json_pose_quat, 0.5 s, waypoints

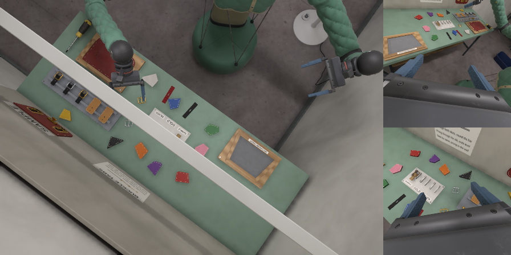R 738 -464 207, 75 9 -66, 27 -95 18, 110. L 589 262 295, 26 -80 -54, -93 -35 7, 110. Base. Camera 908 -179 1259, -8 0 -100, -12 99 1
{"right": {"position": [0.738, -0.464, 0.207], "rotation": [0.026, 0.895, 0.162, 0.414], "gripper": 0.110}, "left": {"position": [0.589, 0.262, 0.295], "rotation": [0.298, 0.732, -0.483, 0.376], "gripper": 0.110}, "base": [0.000, 0.000, 0.000]}

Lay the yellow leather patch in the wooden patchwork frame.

{"right": {"position": [0.786, -0.477, 0.177], "rotation": [0.034, 0.919, 0.069, 0.388]}, "left": {"rotation": [0.298, 0.732, -0.483, 0.377]}}
